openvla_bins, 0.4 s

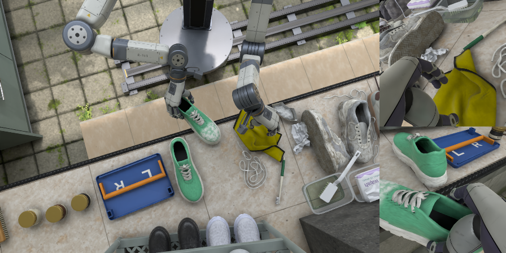R -13 -71 1044, 40 41 82, -59 80 -11, 57, tips 15 13 124, 21 85 126, 4 85 125, -12 83 121, -27 83 109. L 272 10 1005, -1 31 95, -95 -30 9, 52, tips 15 -13 125, 24 -80 125, 6 -80 125, -10 -41 66, -21 -39 60. Base. Camera 1066, 0 -13 -99

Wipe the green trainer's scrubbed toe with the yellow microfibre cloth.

128 128 128 128 128 128 113 128 128 128 128 128 128 128 128 128 128 128 128 128 128 128 128 131 137 128 128 128 138 128 128 128 128 128 128 128 128 128 128 128 128 128 128 128 128 128 128
